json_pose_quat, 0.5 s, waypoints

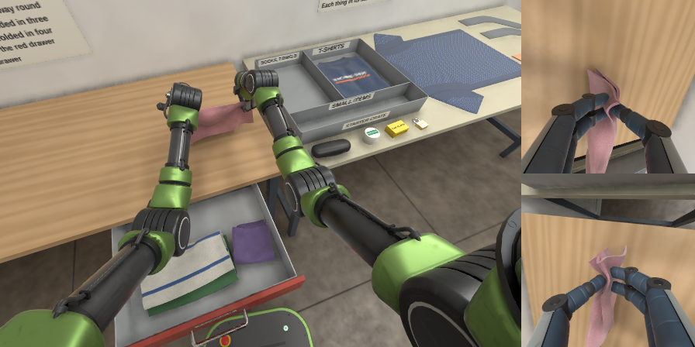R 851 -80 939, 37 7 -93, -85 -39 -36, 4, tips 0 -11 143, 12 10 144, -12 9 144. L 816 121 942, 37 7 -93, 90 21 37, 0, tips 0 10 144, 12 -7 146, -12 -5 146. Base. Head -10 55. Camera 107 -12 1552, 56 -10 -82, -17 -99 0
{"right": {"position": [0.851, -0.080, 0.939], "rotation": [0.131, -0.822, 0.536, -0.138], "gripper": 0.004, "thumb": [0.000, -0.011, 0.143], "index": [0.012, 0.010, 0.144], "middle": [-0.012, 0.009, 0.144]}, "left": {"position": [0.816, 0.121, 0.942], "rotation": [0.123, 0.613, 0.767, 0.144], "gripper": 0.000, "thumb": [0.000, 0.010, 0.144], "index": [0.012, -0.007, 0.146], "middle": [-0.012, -0.005, 0.146]}, "base": [0.000, 0.000, 0.000], "head": [-0.173, 0.959]}

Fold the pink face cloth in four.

{"right": {"gripper": 0.000, "thumb": [0.000, 0.008, 0.133], "index": [0.012, -0.002, 0.139], "middle": [-0.012, -0.003, 0.138]}, "left": {"thumb": [0.000, -0.012, 0.132], "index": [0.012, 0.012, 0.137], "middle": [-0.012, 0.014, 0.136]}, "head": [-0.172, 0.961]}
